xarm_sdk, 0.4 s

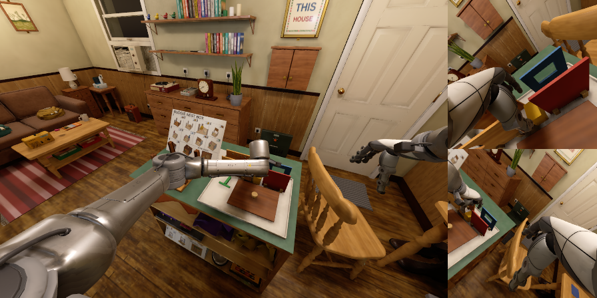R 535 -345 345, 0 0 -100, 100 0 0, 104, tips 9 -10 133, 25 112 135, 7 113 135, -11 113 131. L 736 -65 110, 4 4 -100, -97 25 -3, 45, tips 12 -9 134, 16 -92 135, 7 -47 80, -11 -43 71. Base. Head 11 37. Camera 142 14 677, 78 16 -61, 20 -98 0
right.set_servo_cartesian([534.9, -344.5, 345.1, -179.9, -0.1, 90.0])
right.set_gripper_position(850)
right.move_thumb(8.8, -10.0, 133.1)
right.move_index(24.9, 112.2, 134.9)
right.move_middle(6.5, 112.7, 135.3)
right.move_ring(-11.4, 113.1, 131.4)
left.set_servo_cartesian([736.3, -65.0, 110.0, -178.4, 2.5, -104.5])
left.set_gripper_position(365)
left.move_thumb(11.7, -8.8, 133.8)
left.move_index(16.3, -92.3, 135.3)
left.move_middle(6.8, -46.9, 80.2)
left.move_ring(-10.8, -43.4, 71.1)
base.move(0.0, 0.0, 0.0)
head.move(11.4, 37.2)

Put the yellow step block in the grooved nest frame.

right.set_servo_cartesian([534.8, -344.5, 345.1, -179.9, -0.1, 90.0])
left.set_servo_cartesian([736.3, -63.0, 100.1, -178.0, 2.3, -104.4])
left.set_gripper_position(366)
left.move_thumb(11.8, -8.3, 133.8)
left.move_index(16.3, -92.4, 135.3)
left.move_middle(7.1, -46.6, 80.6)
left.move_ring(-10.8, -43.3, 71.0)
base.move(0.0, -0.3, 0.0)
head.move(11.3, 37.3)
